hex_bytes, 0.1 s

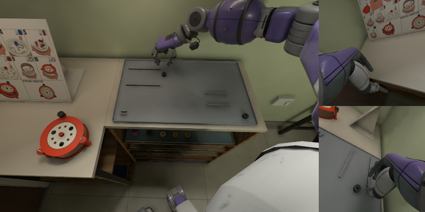R 19 464 493, -5 100 1, -97 -5 23, 31, tips 14 24 124, 24 70 125, 6 70 125, -10 40 66. L -568 400 38, 0 100 0, 63 0 -77, 22, tips 15 -21 124, 15 -72 125, 6 -43 74, -10 -40 66. Base. Head -29 60. Camera 534, 0 86 51, 100 0 0

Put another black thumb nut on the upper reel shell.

800800800800800800AE3800800800800800800800800800800800800800800800800800800C6F800800800800800800800800800800800800800800800800800
